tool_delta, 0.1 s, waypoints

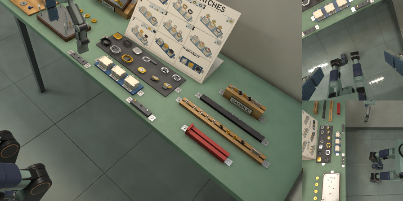R -163 457 558, 0 100 0, 63 0 -78, 138. Base. Camera 1616, 8 78 62, 99 -11 0

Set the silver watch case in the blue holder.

R500500500500500500500 B510468516
